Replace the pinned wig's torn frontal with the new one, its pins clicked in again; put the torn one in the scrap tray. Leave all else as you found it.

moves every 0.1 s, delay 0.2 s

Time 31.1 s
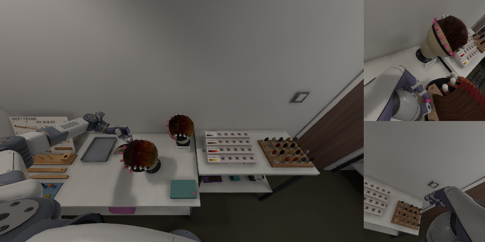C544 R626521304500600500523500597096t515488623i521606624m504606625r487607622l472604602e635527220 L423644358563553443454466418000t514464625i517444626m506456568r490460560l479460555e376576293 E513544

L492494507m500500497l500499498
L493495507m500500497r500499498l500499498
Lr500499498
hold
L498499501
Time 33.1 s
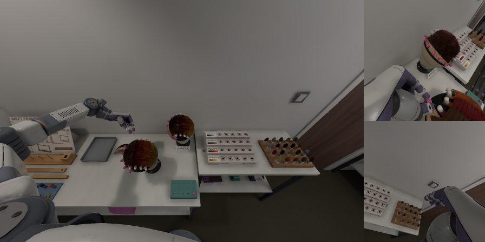C544 R626521304500600500523500597096t515488623i521606624m504606625r487607622l472604602e635527220 L432627366548571449445480419001t516465625i516443626m506455565r490458557l478459552e375568295 E513544

L552485490516511507500
L553488488516511508500
L554492485516511508500e506495510
L554497483516511507500e508497512
L555501482516511507500e511500515
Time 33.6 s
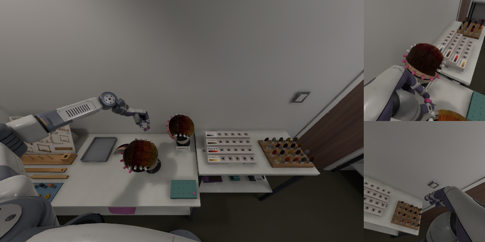C544 R626521304500600500523500597096t515488623i521606624m504606625r487607622l472604602e635527220 L456621361529588464432492427001t516465625i516443626m506456565r490458558l478459553e376566297 E513544

L554507480516510507500t500491497m500500501l501501501e515504518
L554512478516510507500e518507520
L553519475516510507500e522510522
L550523475515510506500e525515522
L547529474513509506500e526519521
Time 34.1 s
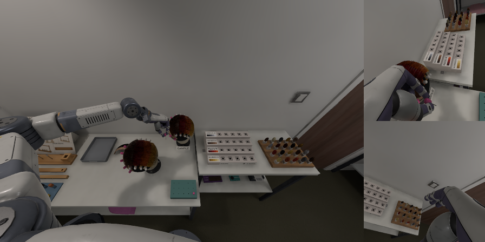C544 R626521304500600500523500597096t515488623i521606624m504606625r487607622l472604602e635527220 L482625352514598485421502439001t516465625i516443626m506456566r490458558l479460553e384568306 E513544

L543534473511507505500
L539538474509506504500
L535541474507504503500
L531544475
L528547475
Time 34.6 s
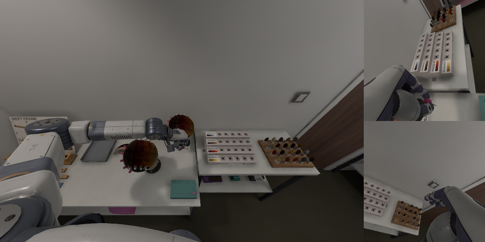C544 R626521304500600500523500597096t515488623i521606624m504606625r487607622l472604602e635527220 L502641339505600501414505450001t516465625i516443626m506456566r490458558l479460553e398580314 E513544

L524550476t500492498
L520551477t500491498e521536492
L516552477e519534489
L513552479t500491498m500500499e518533486
L510549481e515531484
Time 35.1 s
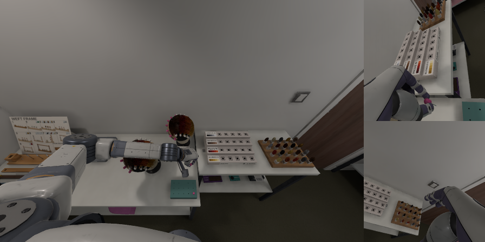C544 R626521304500600500523500597096t515488623i521606624m504606625r487607622l472604602e635527220 L513663329504600502414505450001t515466625i516443626m506456566r490458558l479460553e407595313 E513544

L507546484e513527484
L505540488t502490497i502510497l500499500
L503535492t502491497i502508497
L501528496
L500522498i501508497m500500501
